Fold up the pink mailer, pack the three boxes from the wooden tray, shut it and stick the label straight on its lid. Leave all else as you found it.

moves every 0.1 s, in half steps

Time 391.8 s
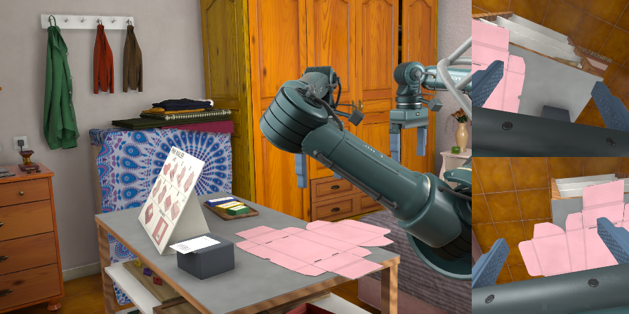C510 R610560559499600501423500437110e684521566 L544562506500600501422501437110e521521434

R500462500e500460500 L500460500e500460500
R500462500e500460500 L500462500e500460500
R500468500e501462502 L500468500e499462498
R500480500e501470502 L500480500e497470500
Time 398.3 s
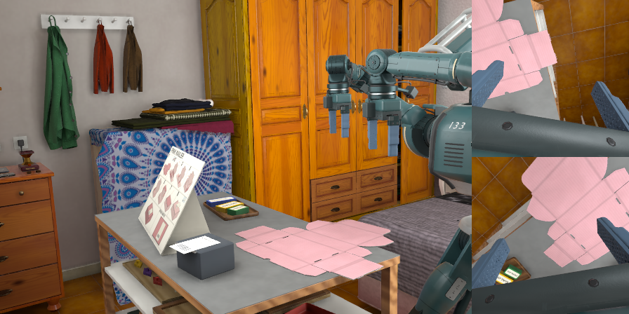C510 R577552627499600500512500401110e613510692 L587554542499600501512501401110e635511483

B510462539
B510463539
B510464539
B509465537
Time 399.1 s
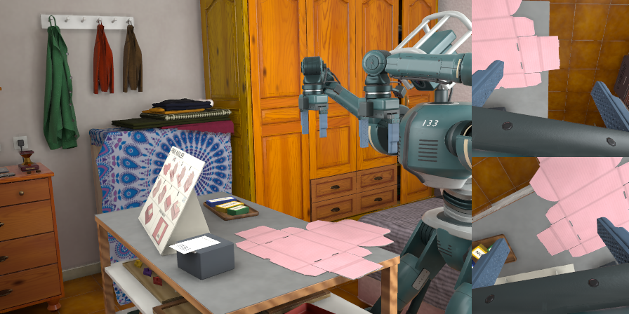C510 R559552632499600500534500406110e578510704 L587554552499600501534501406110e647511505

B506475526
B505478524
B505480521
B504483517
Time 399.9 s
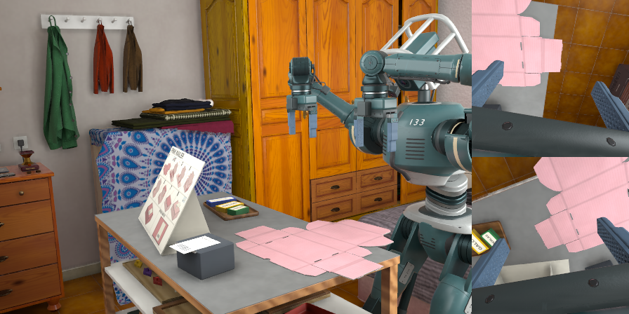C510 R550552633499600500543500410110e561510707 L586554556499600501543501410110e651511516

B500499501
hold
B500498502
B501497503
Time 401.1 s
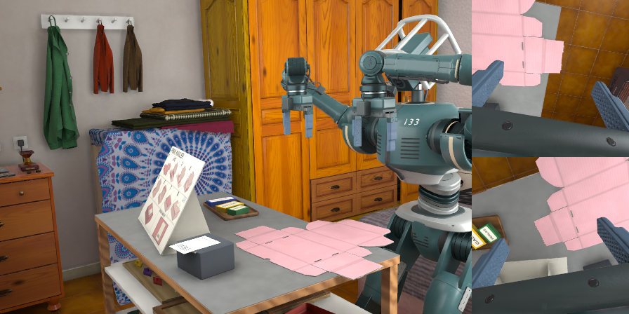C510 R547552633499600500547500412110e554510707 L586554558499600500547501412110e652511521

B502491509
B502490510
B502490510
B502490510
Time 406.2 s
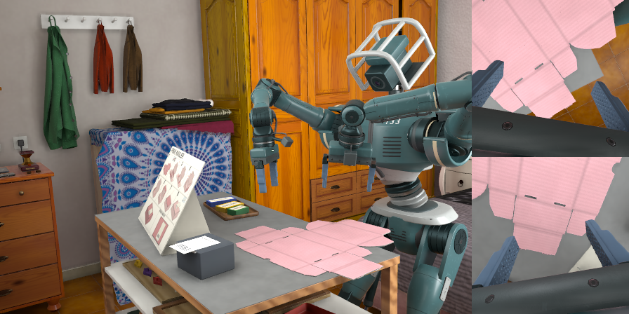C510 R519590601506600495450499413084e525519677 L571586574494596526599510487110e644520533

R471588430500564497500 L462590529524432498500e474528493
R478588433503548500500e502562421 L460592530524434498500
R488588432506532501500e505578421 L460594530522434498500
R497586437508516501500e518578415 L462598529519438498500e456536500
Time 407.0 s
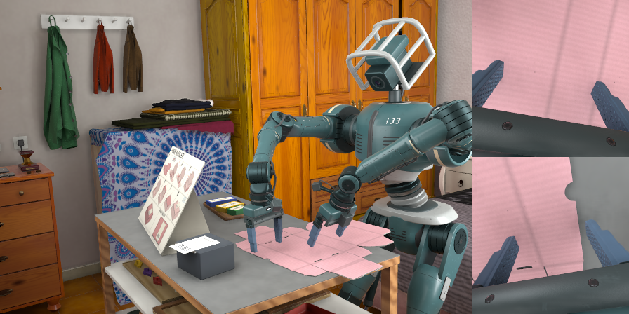C510 R515626577505600503420506440084e533547643 L558626585472588538580500560110e629537532

R500530497 L499530498
R500514500 L502514499
hold
hold
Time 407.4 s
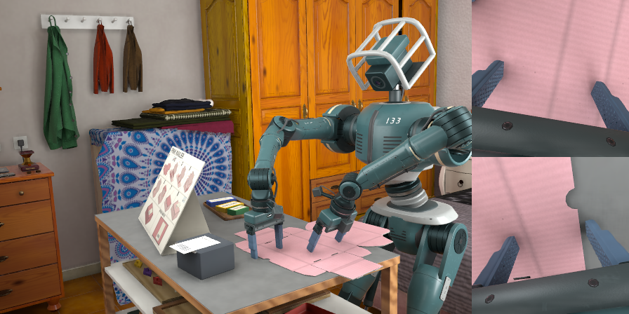C510 R516629576504600503420505440084e533549642 L557628585470588538579501561110e628539531

R505506506 L500516497
R510504510e490496513
R512502511502500499500e487500516 L500516497
R510500510e489502515
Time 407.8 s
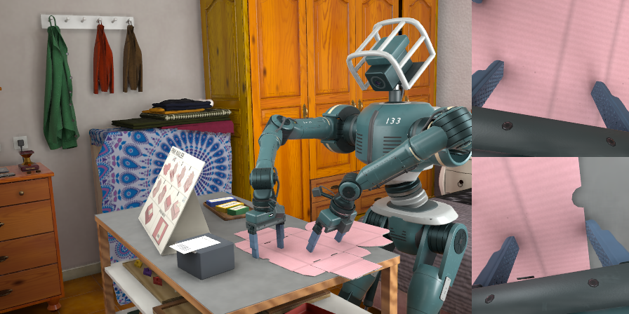C510 R516629577503600502420504440085e532549645 L557628585470587538580501560110e628540531

R509494505e497494505
R510484502e498490504
R511476504e495488507
R514472504502498496500e496482508
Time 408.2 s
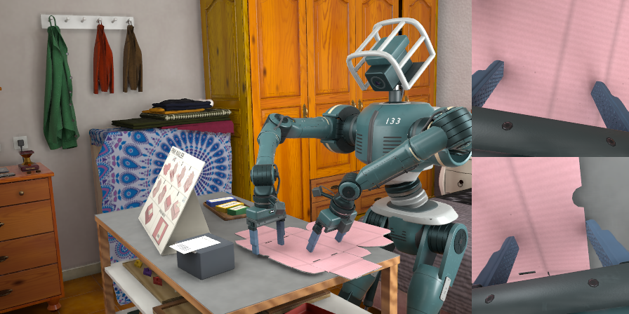C510 R517626578503600502420504440085e530547646 L557628585471588538580501560110e628540531

R516468507504498492500e499478506
R522462511507498489500e499480506
R528462515508498488500e498480510
R535462520510498487500
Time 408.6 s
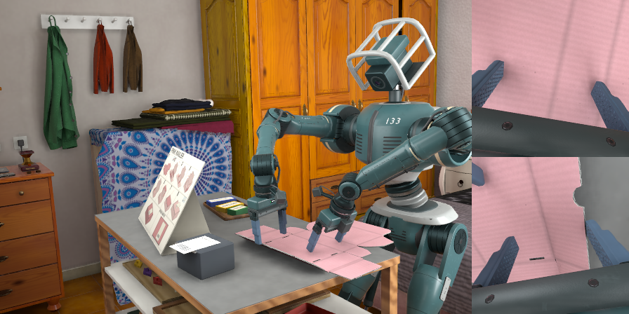C510 R520618580507600505420509440085e530542648 L557628585471588538580501559110e628540531

R542468525510498487500
R547478529510498484500
R550490532512498483500
R551500533512498483500
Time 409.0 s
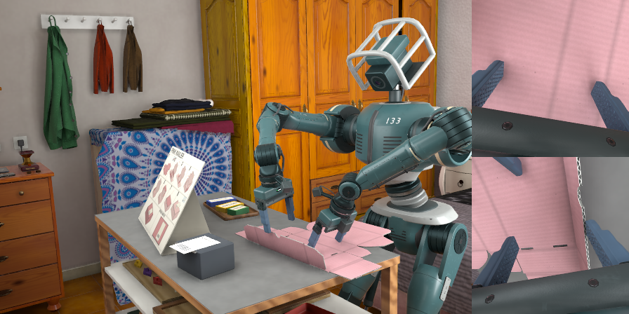C510 R527611586515598511421518441084e529538651 L557628585471588538580501559110e628540531

R551516533513498481500
R548528533513498481500
R537536526511498485500
R524538519508498488500
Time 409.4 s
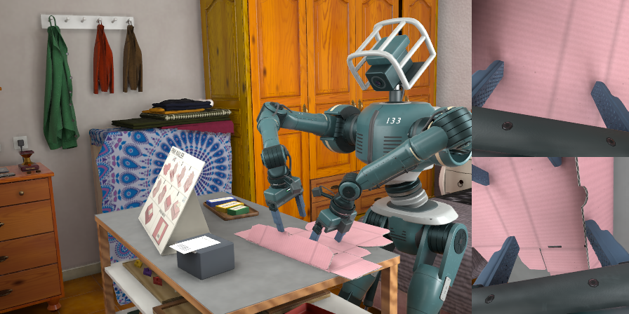C510 R537613592523596518424529443083e527538654 L557628585470587538579501561110e628540531

R510528510
hold
R498512501
hold
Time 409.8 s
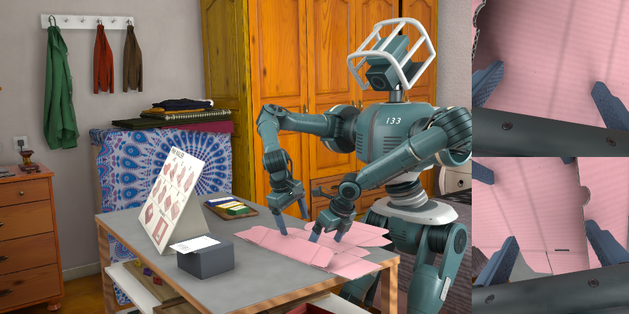C510 R538615594525595519424532443084e527540654 L556628584470587538579501561110e628540531

hold
hold
R498510501502500496460
R500496503502500496460
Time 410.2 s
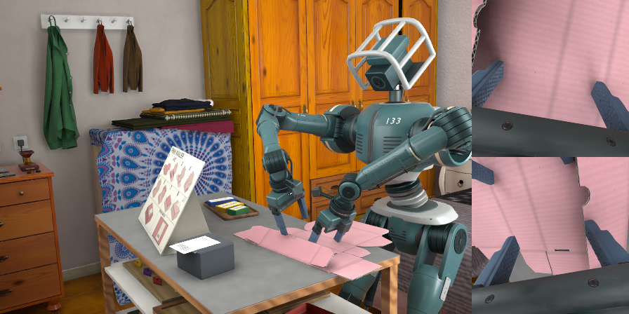C510 R538616593526595519425532443078e527540654 L557628585470587538579501561110e628540531

R506482511502504499460
R503474532501522507461e491458539
R490478550501544514500e485444564
R481488562500558518500
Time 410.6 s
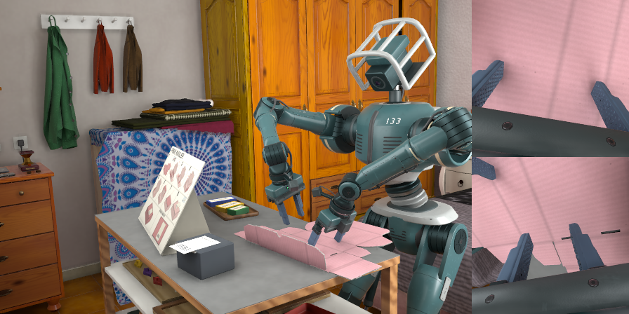C510 R538611600523596515414528457042e525532662 L557628585470587538580501561110e628540531

R478500565501562520500
R477504566502564522500e487474575
R478508565502564522500e486492577
R483516558500566516500e483510576
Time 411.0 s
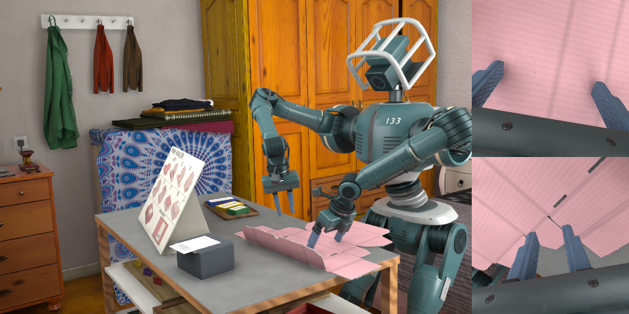C510 R533612615512599506401512502030e522526679 L557628585470587538580501561110e628540531

R488522551497568513500e484522568
R494532544496568508500e484532562
R501538536495568504500e488534551
R504542530494566499500e490538547
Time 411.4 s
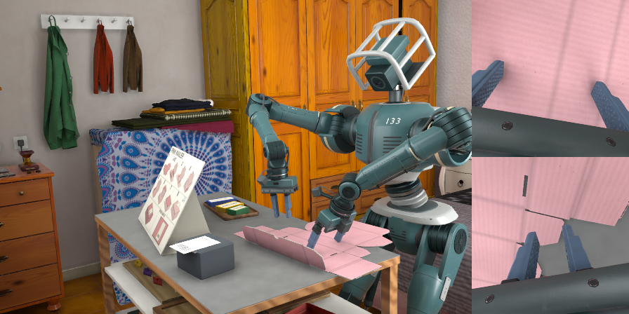C510 R532618625507600497414507551030e518532693 L557628585470587538580501561110e628540531

R504542527494562499500e492536543
R504534520496548498500e494534534
R503522510497530500500e496528524
R501510504500514500500e497520515
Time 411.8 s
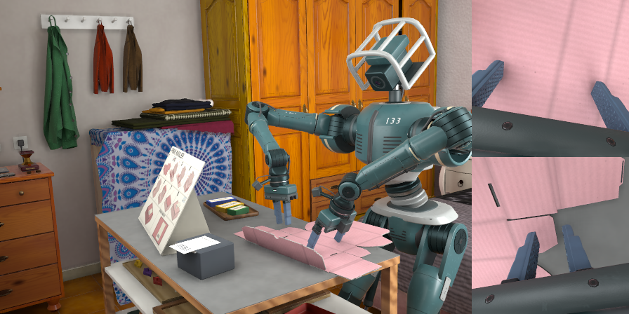C510 R533625629506599491438511578030e517540701 L557628585470587538580501561110e628540531

R498502501500504500500e499508506
hold
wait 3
R499502498
R497502497
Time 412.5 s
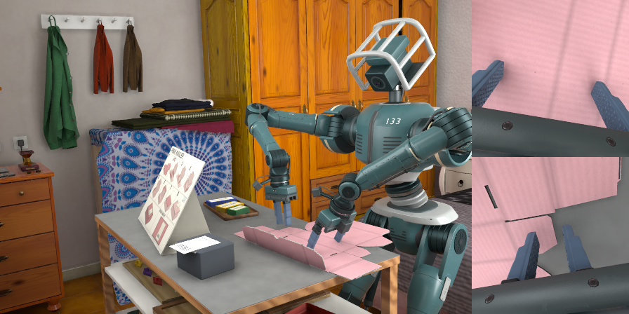C510 R533625630505599491440511579030e517541702 L557628585470587538580501561110e628540531

hold
R499502498
hold
hold
R500510497 L503518500
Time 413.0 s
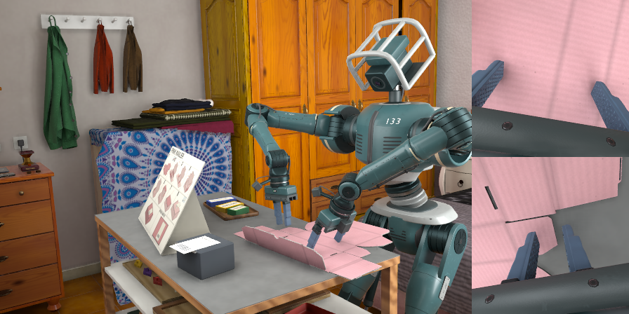C510 R533626629505599491439511579030e517541702 L557628585470587538580501561110e628540531

R499518496500502500500 L500518503
R499520496
R501520494
R504514489
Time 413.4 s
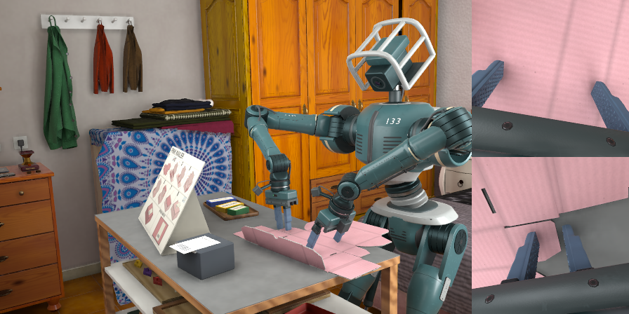C510 R533629628505599491440510579031e516542700 L556628585470588538579501561110e628540532

R509506485
R512506483
R509506485
R507496489
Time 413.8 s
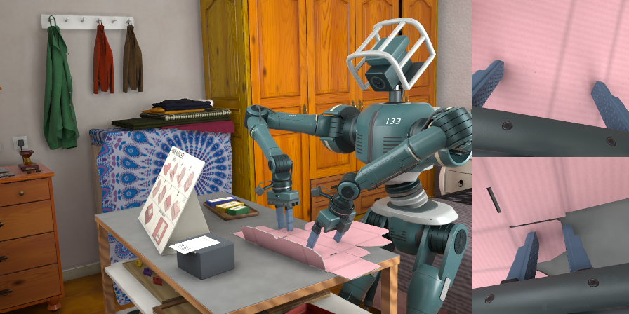C510 R534629627504600492440509580031e516542697 L556628585470588538579501561110e628540532

R505486491
R505472488
R510464484
R516460476
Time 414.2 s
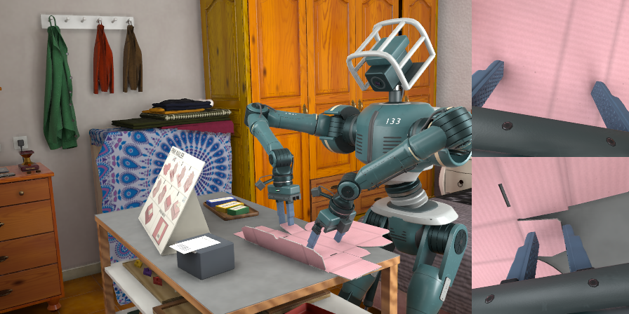C510 R535623625504600492440509580031e516540697 L556628585471588537580501561110e628540532

R523458468e503478482
R530462457493500495500e504480473
R536474449491500492500e501490473
R539490444485500489500e500504469
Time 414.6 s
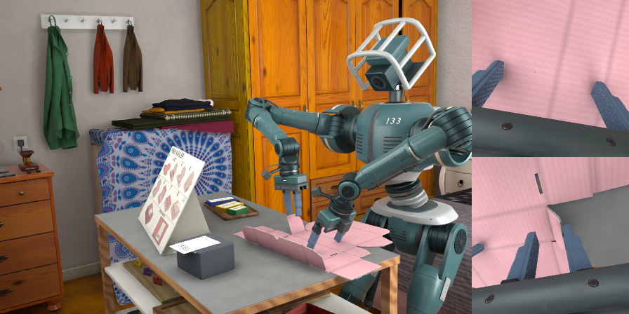C510 R541614617507599488441513579031e517535692 L557628584471588537580501561110e628540532

R539508444484498487500e497514471
R536528449485498489500
R531544456487500490500
R523552468490500490500
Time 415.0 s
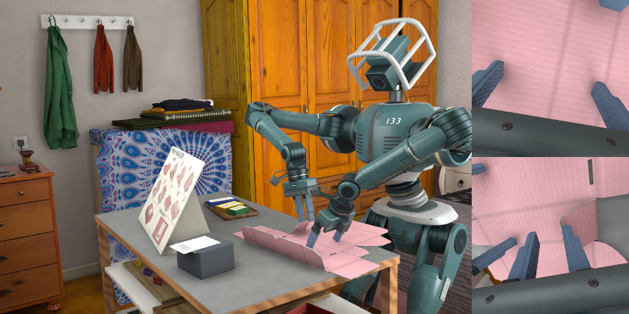C510 R549618606515597478442526577030e517539685 L556628585470587538579501561110e627540532

R515550480492500494500
R509536485495500497500
R505526491
R502514493
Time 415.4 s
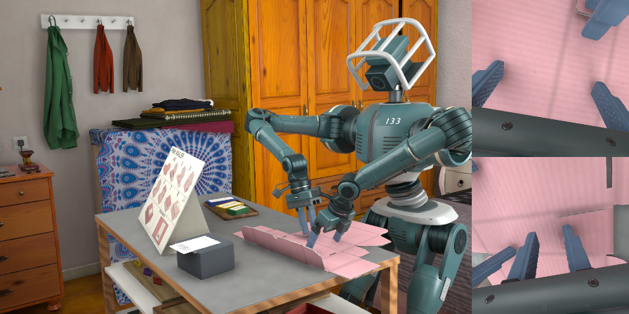C510 R551625604517596476442529576030e516544682 L556628585470587538579501561110e628540532

hold
hold
R497498500
R494484505501500502500
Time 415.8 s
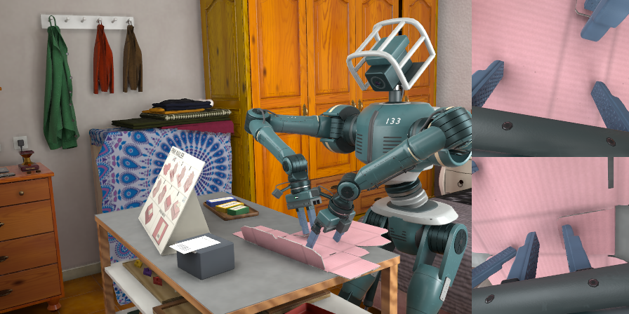C510 R551625604517596476442529576030e516544681 L556628585470587538579501561110e628540532

R487472513502500506500
R476474528500504528500
R465482542499506552500
R460492543495508566500
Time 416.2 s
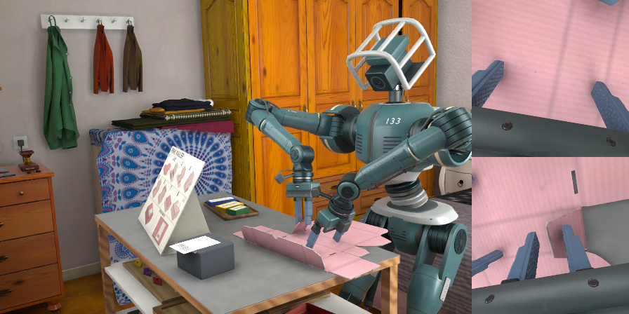C510 R545619611489596475439513578030e518536684 L556628585470587538579501561110e628540532

R462500536489506571500
R471504521479504572500
R479504507472500570500e511526419
R486504496468498568500e517550398
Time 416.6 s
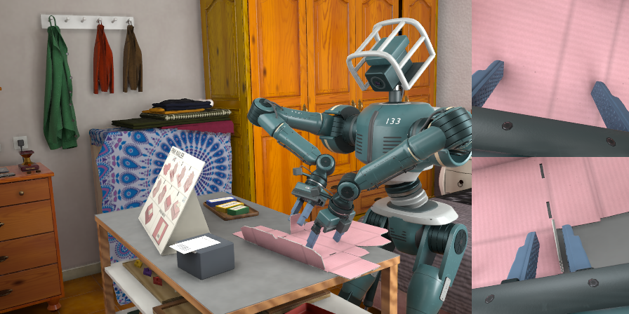C510 R540620615442572461439493579030e520535672 L556628585470587538579501561110e628540532

R488504492467496564500e523564396
R494502492473496549500
R496500495483498532500
R496502498491500515500
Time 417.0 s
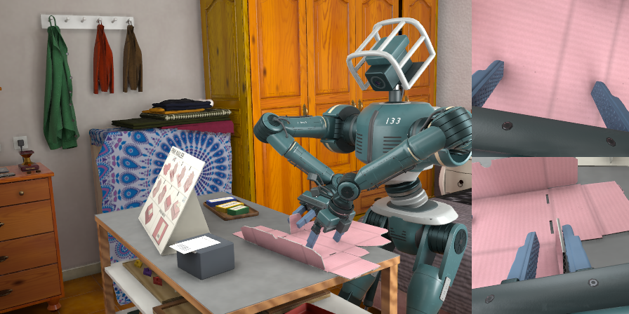C510 R539620615425542449440488579030e525547655 L556628585470587538579501561110e628540532

R496502498498500504500
hold
hold
R496500498500500500470e505490493
R494500499e505486493
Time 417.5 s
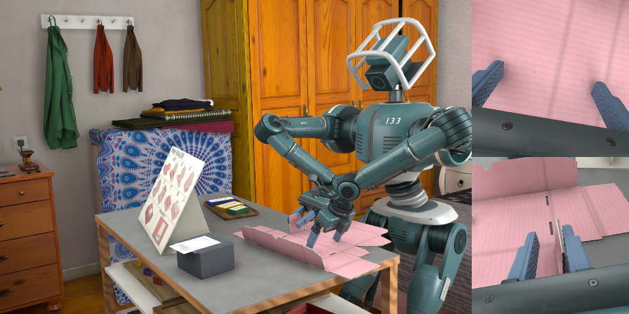C510 R538620614424541449440488579028e525548654 L556628585470587538579501561110e628540532

R494500499500498500500
hold
hold
hold
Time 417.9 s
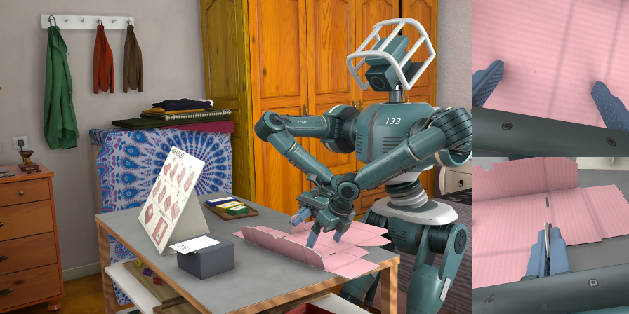C510 R538620614425541448440488579002e526546654 L556628585470587538579501561110e628540532

hold
L503502497499502496460
L502488490501498494460
L512476467515480490460
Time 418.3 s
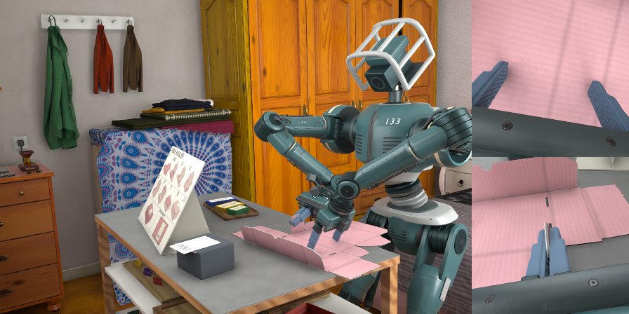C510 R538620614425541448440488579002e526546654 L556627584471587539577497563096e628540531

R500502500502502499500 L524468444531462487460
R497502497506500492500 L531474430540452485460
R493502495515500480500 L532480429541448484460
R491502495524500470500 L535482435540448482460
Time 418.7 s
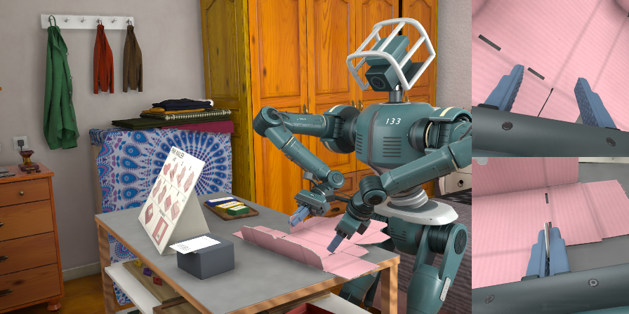C510 R537620614429552453439488578002e524542657 L563621568464578551548468582060e648546524

R489504493531500462500 L542484442537448479460
R492504494532500458500e483456574 L561490460534448475460
R499506496533500455500e485474570 L580498483530448470460e594506500
R508508501533500455500e485494557 L593506506525450464463e604520510
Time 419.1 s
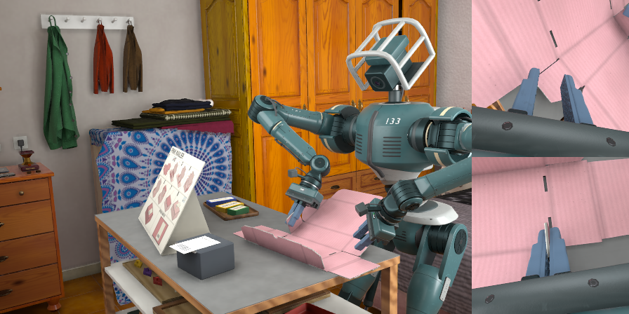C510 R535620612450581469435489575002e521533672 L579620561457572554504442581024e668549523

R514508504533500455500e489504540 L605510520524452460500e609528519
R518510506533500455500e495502519 L604510523521452459500e605528527
R519512508534500454500e498504504 L596510522519456463500
R520514509534500456500 L571508517514468473500
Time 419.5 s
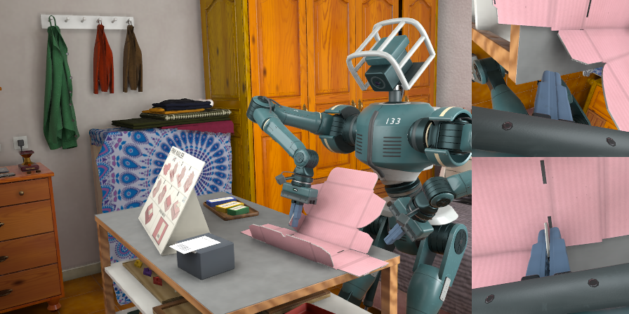C510 R539622614480598491432493573002e519533677 L600622566459576551461435565000e692555529

R522516511534500456500 L543506511509482482500
R523516512536500455500 L519504505505492491500
R525516511533500455500
R525516511531500456500
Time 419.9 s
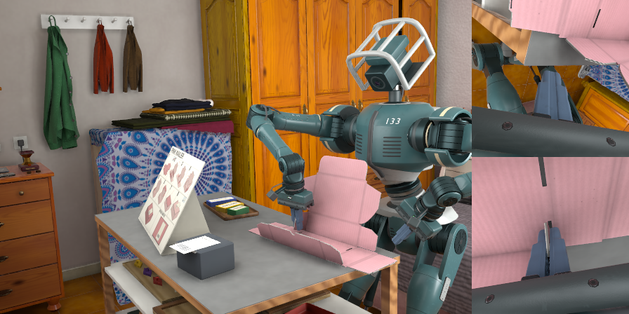C510 R544626616513598516431498572002e518540674 L604622567461576551454435561000e697556532

R522518511531500459500 L500500500
R516520507521500472500
R508522504510500487500
R501518502502500496500
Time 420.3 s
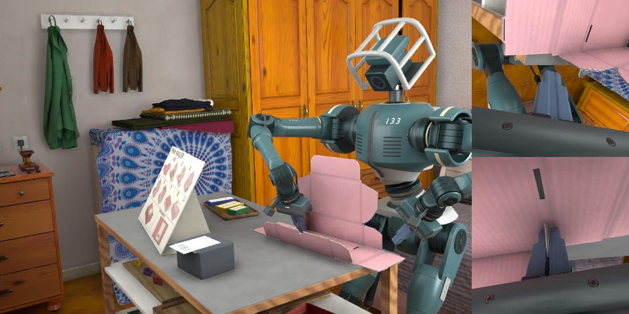C510 R546628617530591529430500572002e519548669 L605622567461576551454435561000e697556532

hold
hold
L490504513502498496500
L480506527505496493500
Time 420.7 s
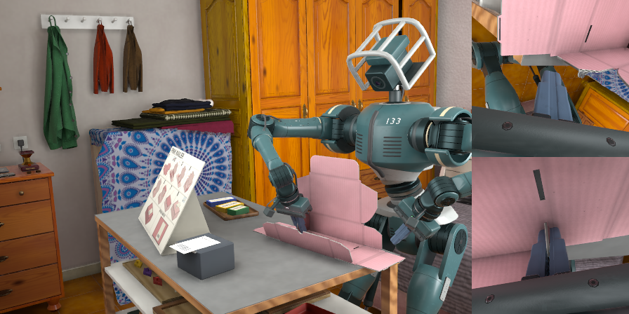C510 R546628617531590530430500572002e519549669 L603623569462576552452436560000e696555531

R500514503497500503500 L466510534508494488500
L453512531512494480500
L444508507514498467500
L440502487511504457500
